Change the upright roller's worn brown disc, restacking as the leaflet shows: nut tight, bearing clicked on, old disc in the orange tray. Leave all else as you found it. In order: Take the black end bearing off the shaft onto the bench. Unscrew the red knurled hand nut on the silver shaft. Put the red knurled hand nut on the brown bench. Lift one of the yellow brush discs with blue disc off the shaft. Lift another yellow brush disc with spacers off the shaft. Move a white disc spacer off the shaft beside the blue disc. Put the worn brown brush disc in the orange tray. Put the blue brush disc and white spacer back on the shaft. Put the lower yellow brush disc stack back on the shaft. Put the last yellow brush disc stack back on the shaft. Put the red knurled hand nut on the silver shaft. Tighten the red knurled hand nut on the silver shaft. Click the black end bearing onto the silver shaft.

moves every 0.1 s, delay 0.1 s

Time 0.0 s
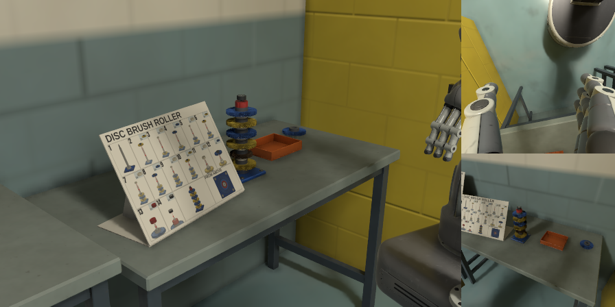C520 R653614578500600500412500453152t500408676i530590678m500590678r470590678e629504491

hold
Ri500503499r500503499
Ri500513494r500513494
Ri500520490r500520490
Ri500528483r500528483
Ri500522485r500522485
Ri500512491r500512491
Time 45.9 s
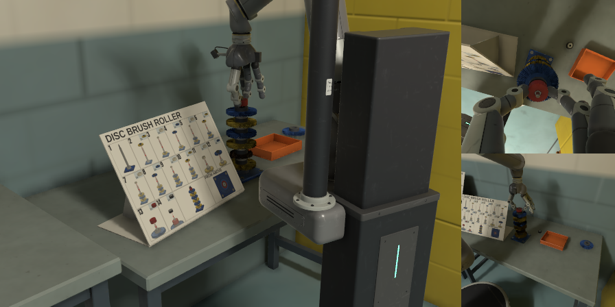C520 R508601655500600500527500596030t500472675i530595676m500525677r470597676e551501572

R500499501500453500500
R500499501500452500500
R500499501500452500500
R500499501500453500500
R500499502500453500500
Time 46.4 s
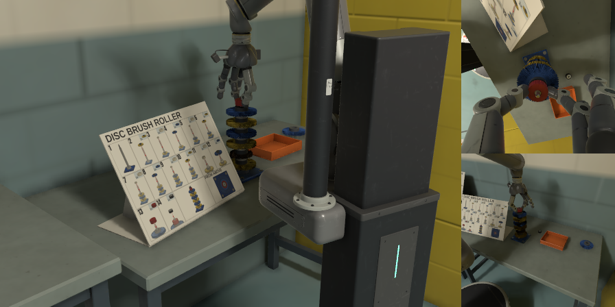C520 R508601655500600500441500581030t500472675i530595676m500525677r470597676e552501573

R500499502500453500500
R500499501500455500500
R500499501500460500500
R500499501500474500500
hold
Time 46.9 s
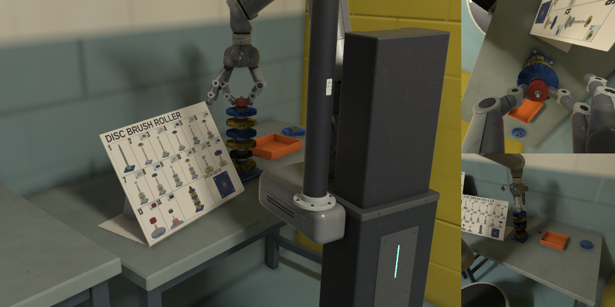C520 R508601655500600500401500512030t500472675i530595676m500525677r470597676e553501573

hold
Rt500525490m500462482r500499500
Rt500511497m500483495
R500499502500502500500t500499500m500500501r500501500
R500499502500504500500t500498500m500502500r500501500
R500499501500514500500t500497500m500503500
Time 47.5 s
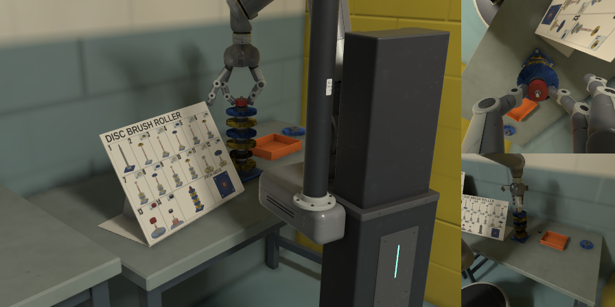C520 R508601655500600500401500510035t500469675i530595676m500527678r470598676e553501573

R500500501500527499500t500497499m500503499
R500500500500539499500m500503499
R500500500500546500500t500498500
R500499500500549500500m500501500
R500499500500550500500i500514492m500502501r500513492
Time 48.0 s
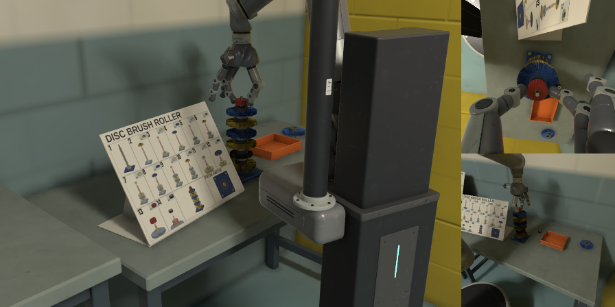C520 R508600656500600500433500575042t500466675i530595676m500531677r470597676e552501573

R500500500500550500500t500499501i500517491r500516491
R501500500500549500500i500517490r500516490
R501500500500549500500i500514490m500501500r500513491
R500500500500549500500i500512490r500510492
R500500500501549500500i500510492r500511491
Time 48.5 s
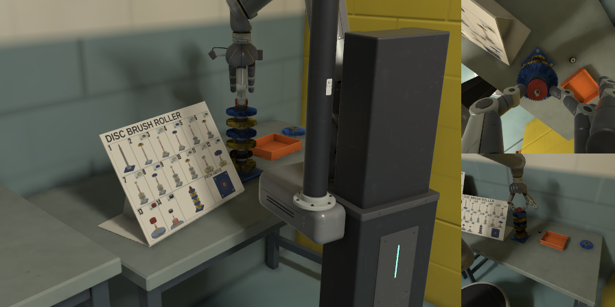C520 R508600656500600500522500597045t500465676i530618662m500533678r470617664e551501573

R500500500501550500500
R500499499500549500500
R500499500500548500500t500499500i500501499
R500500500500547500500
R501500499500547500500
